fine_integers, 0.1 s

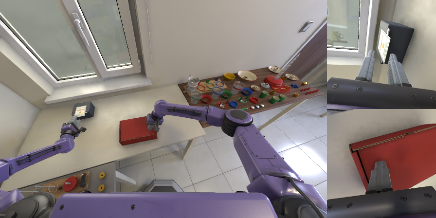R 476 92 87, -8 40 -91, -19 89 40, 0. L 536 600 96, 94 27 -19, -19 -5 -98, 30. Base. Head 0 52. Camera 125 0 728, 62 0 -78, 0 -100 0
47561,9151,8681,3163,-30241,-6408,0,53601,60046,9552,-14843,11223,-9206,3000,0,0,0,-12,9004

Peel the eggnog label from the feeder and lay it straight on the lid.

47517,9155,8415,3154,-30206,-6372,0,55525,60558,7968,-14752,11090,-9307,3000,-14,0,1,2,8998
